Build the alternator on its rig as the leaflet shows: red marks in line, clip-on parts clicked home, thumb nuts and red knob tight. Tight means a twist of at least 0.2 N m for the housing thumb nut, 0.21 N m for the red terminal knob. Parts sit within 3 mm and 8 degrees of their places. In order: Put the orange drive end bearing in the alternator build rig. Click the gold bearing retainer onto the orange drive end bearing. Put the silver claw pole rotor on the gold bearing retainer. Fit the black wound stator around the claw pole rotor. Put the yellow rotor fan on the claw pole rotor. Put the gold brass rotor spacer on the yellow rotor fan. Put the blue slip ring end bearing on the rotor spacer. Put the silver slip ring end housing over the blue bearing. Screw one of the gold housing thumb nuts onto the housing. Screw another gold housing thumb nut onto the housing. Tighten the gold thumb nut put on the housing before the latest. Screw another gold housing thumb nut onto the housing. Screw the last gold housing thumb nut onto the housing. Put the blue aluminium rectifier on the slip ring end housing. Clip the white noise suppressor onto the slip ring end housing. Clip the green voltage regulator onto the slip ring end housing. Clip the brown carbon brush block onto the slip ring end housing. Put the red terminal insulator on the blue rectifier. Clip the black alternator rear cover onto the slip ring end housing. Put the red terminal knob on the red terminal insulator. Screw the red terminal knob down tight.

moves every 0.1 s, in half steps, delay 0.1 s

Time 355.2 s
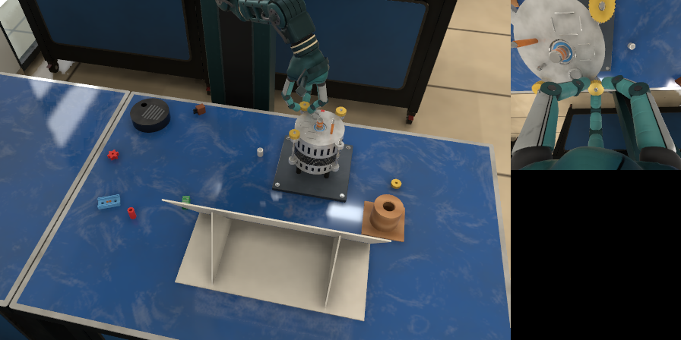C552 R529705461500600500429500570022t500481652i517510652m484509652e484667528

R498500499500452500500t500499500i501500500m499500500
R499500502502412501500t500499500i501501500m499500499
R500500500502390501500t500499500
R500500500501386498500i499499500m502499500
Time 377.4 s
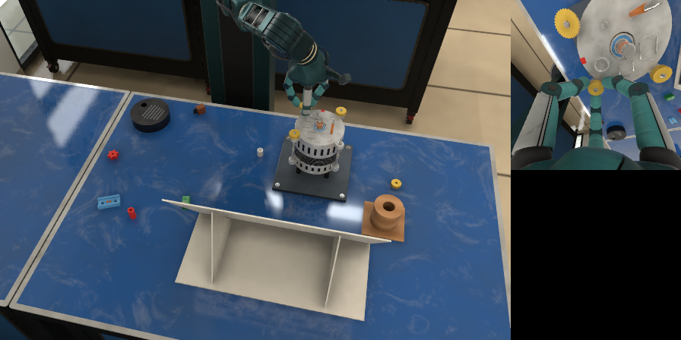C552 R529705461500600500411500454023t500480653i517510653m483510653e488661512

Rt500524485i471483478m530482477
Rt500527482i467481472m534480472
R500500500500508500500t500521488i473485481m528484481
R499498502500546500500t500524486i470483478m531482477
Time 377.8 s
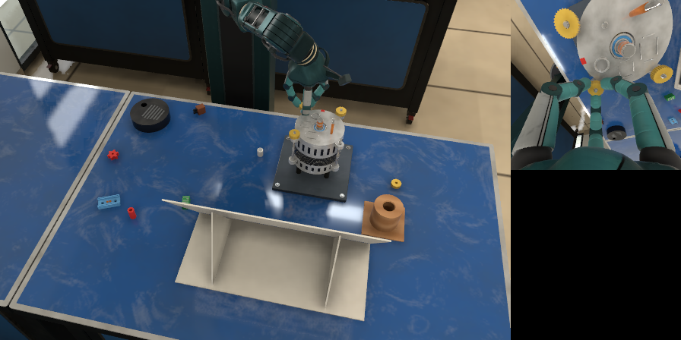C552 R529705461500600500411500455018t500483651i515509652m484509652e488661512

R499498502500580500500t500525485i470483476m532481475
R500498500500564500500t500528482i466480471m536479470
R499500502498528499500t500531479i462478466m539477465
R499500502498506499500t500534475i459477460m542476459
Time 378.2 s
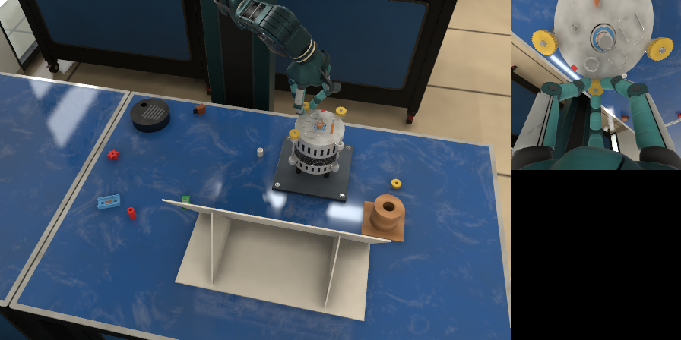C552 R529705461500600501400500493019t500483651i515509652m484509652e486664517

Rt500534476m542476460
R500498500500508500500
R497498501500546500500
R499498502500580500500
